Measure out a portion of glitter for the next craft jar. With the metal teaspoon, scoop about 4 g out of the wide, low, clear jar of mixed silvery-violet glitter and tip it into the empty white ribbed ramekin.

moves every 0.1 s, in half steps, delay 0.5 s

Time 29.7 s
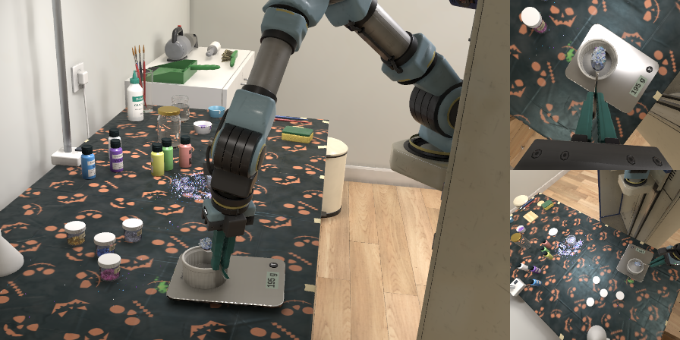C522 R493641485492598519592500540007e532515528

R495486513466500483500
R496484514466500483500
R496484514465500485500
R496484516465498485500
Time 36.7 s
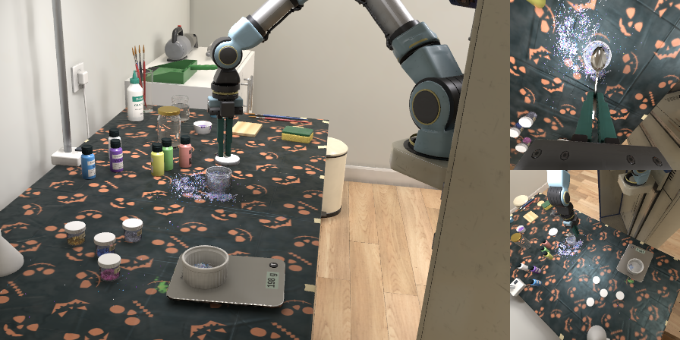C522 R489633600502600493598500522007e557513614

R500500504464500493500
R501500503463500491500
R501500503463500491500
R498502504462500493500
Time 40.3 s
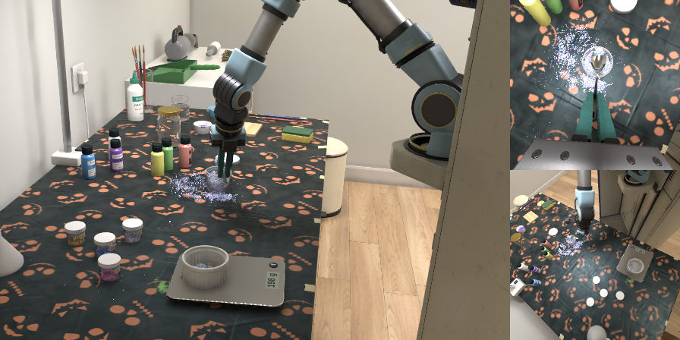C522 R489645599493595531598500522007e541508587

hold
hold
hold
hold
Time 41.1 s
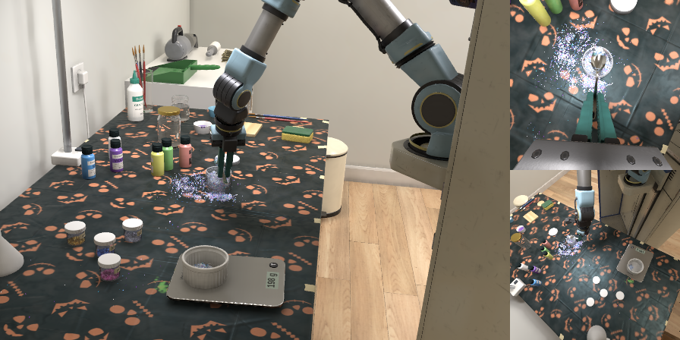C522 R489646599493595531598500522007e541508587

R491492418500496500500
R492494405500496500500
R491494398500494500500
R490496396498494499500
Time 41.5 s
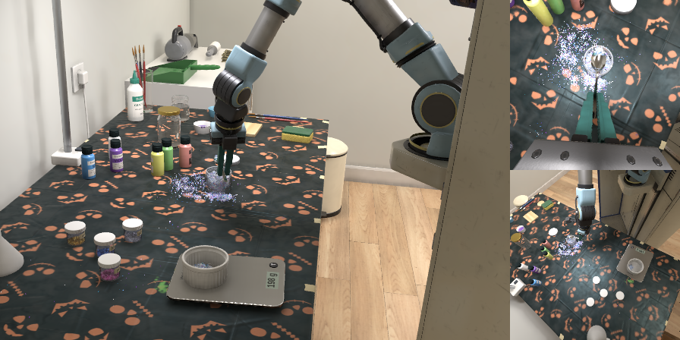C522 R488643595493595531598500522007e542507585

R492496397498496499500
R493496397497496501500
R496496396497494501500e483510458
R498496397498494499500e482512460
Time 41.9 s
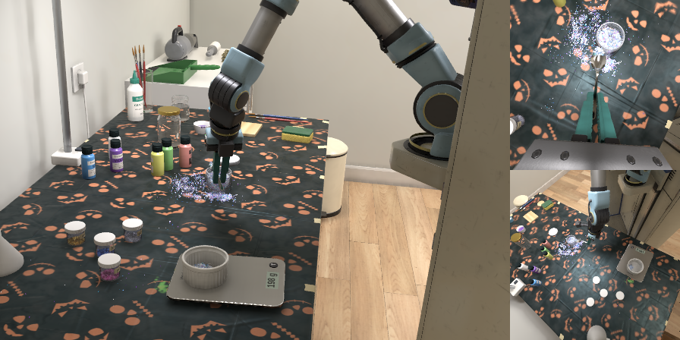C522 R486641575492595531597500525007e538506575

R501496396498496499500e483512454
R505496396498496499500e484512450
R508498399500494500500e487514449
R510498398500494500500e487516449
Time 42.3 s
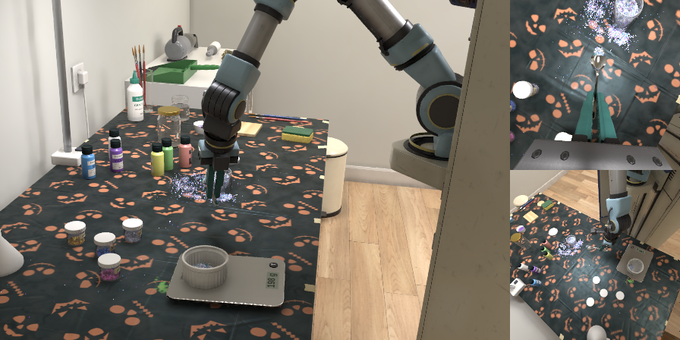C522 R484641553491595530596500529007e534508565

R513500397498496499500
R517500399498496499500
R519500399497494501500
R519500399497494501500
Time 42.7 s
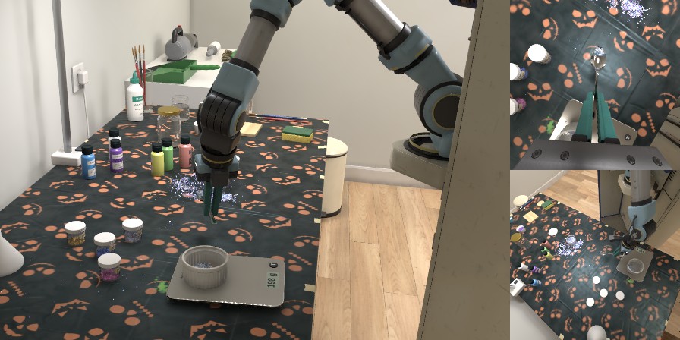C522 R485640530490595529595500533007e531510554

R517498407500496500500
R516500416500496500500
R513498434498496499500
R509498452
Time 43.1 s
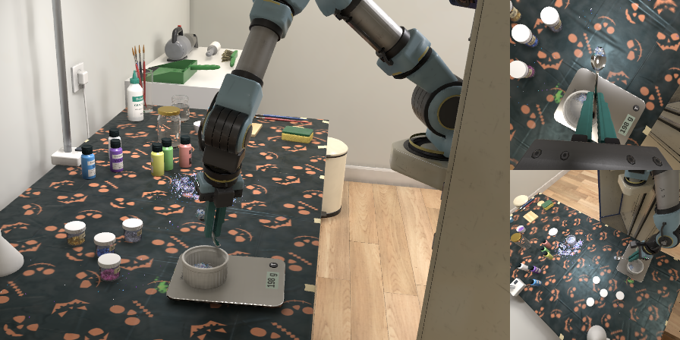C522 R488641507489596528593500536007e529514542

R505500472
R504500486e495506496
R502498496e497504503
hold
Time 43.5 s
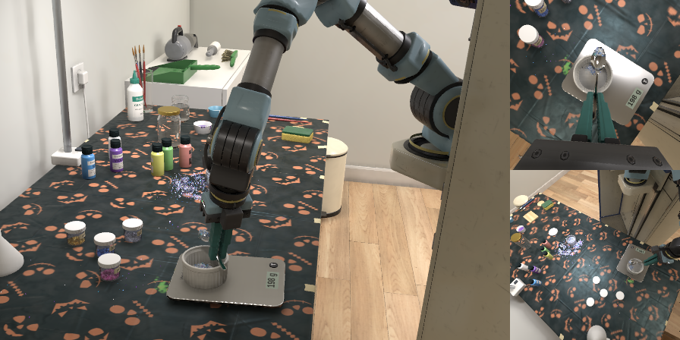C522 R492641489489596527592500539007e528518531

hold
hold
R502498501
hold
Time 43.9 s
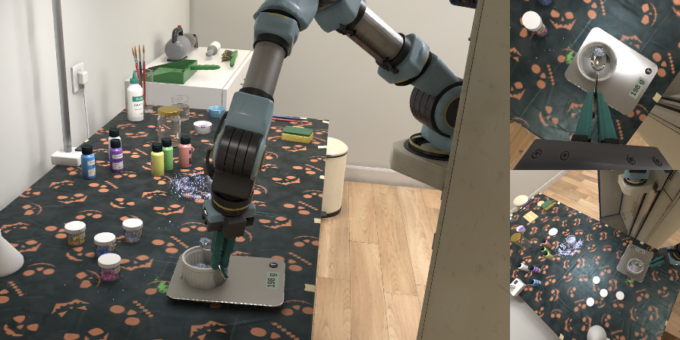C522 R492641485489596527592500539007e527520529

hold
R500500500489498495500
R501500498476498490500
R501498503469500487500
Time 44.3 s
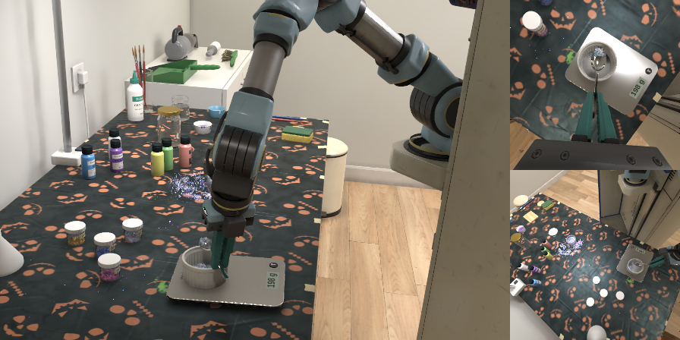C522 R492641485489596527592500539007e528520529

R501496503465500485500
R500494504463500484500
R497492507463500484500
R495488511463500484500
R496486514463500484500
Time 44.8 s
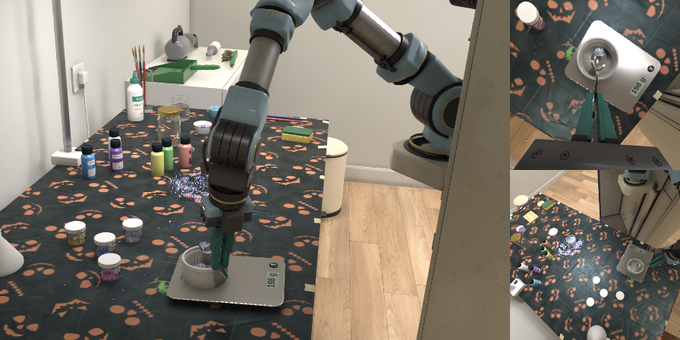C522 R493641485495599513592500540007e526519538

R496484516466500483500
R494484515466500483500e484562610
R494484515463500484500e488572610
R496482516463500484500
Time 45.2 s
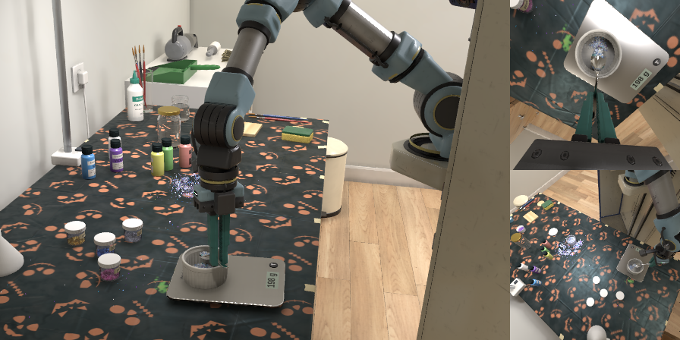C522 R492639486508598481592500540007e522522559

R496480516463500484500
R494480515463500484500
R494480515463500484500
R496482516465500485500
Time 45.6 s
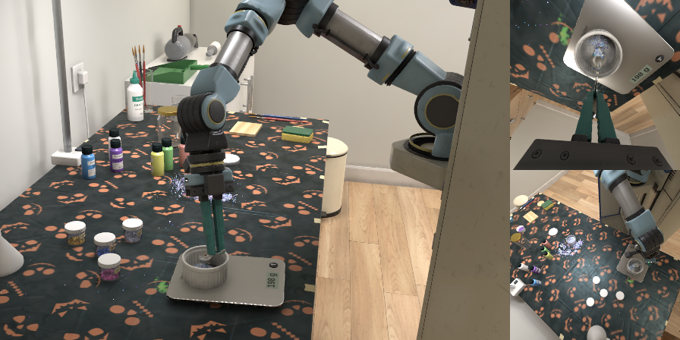C522 R491636489518590459592500540007e519534582

R496484514472500488500
R499488508482500492500
R499494502491500496500
R500498500
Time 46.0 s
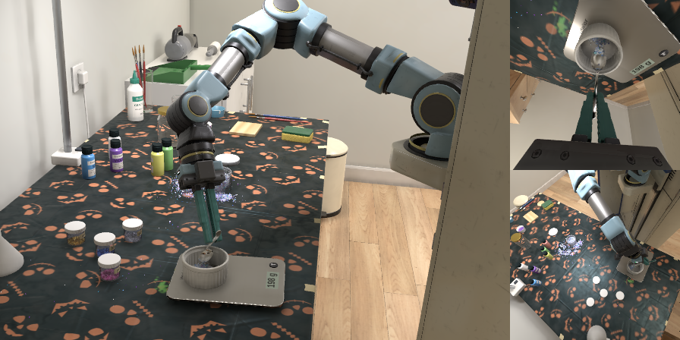C522 R489631493528570434592500540007e520552601

hold
hold
hold
R502498501
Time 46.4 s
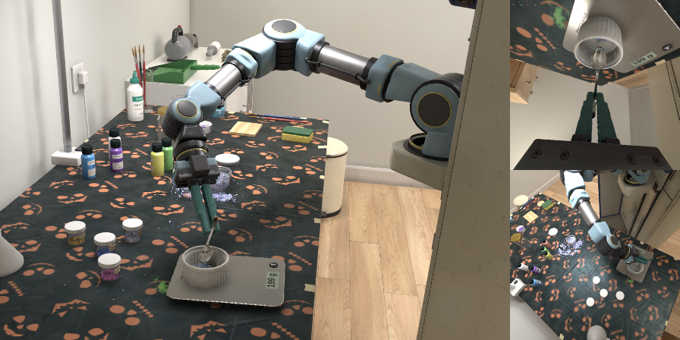C522 R488630494531560426592500539007e521563609

hold
hold
hold
hold
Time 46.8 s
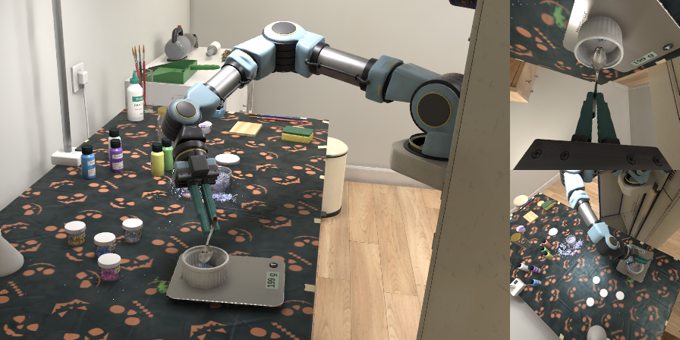C522 R488630494531560426592500539007e521563609

R504480491513500505500
R508464486526498511500
R513464490531496515500
R514474502532492518500
R515490515529486519500
